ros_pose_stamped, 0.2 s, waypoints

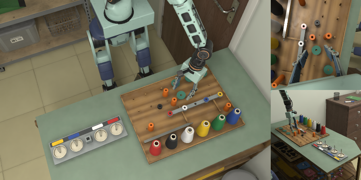R 482 146 61, 6 -23 -97, -91 -41 4, 70. Base. Camera 993 -283 1221, -45 17 -87, 38 93 -2
pose: {position: {x: 0.4824, y: 0.1458, z: 0.0613}, orientation: {x: 0.836, y: -0.536, z: 0.088, w: 0.081}}
gripper: {position: 0.0704}
base: {forward: 0.0000, left: 0.0000, turn_left: 0.000}

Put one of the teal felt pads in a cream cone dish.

pose: {position: {x: 0.4824, y: 0.1458, z: 0.0473}, orientation: {x: 0.836, y: -0.536, z: 0.088, w: 0.081}}
gripper: {position: 0.0564}
